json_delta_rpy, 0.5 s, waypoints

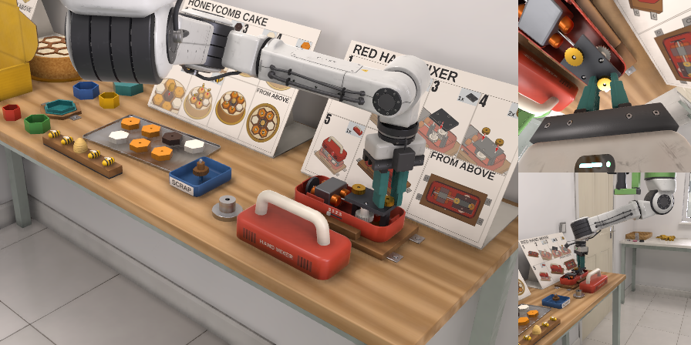R 818 -105 86, 0 0 -100, 85 -53 0, 24. Base. Camera -162 -635 722, 67 57 -48, 66 -75 3

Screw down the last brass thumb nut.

{"arm": {"position": {"x": 0.4, "y": -0.1, "z": 0.5}, "rotation": {"roll": 0.0, "pitch": 0.0, "yaw": -62.8}, "grip": 0.00}}
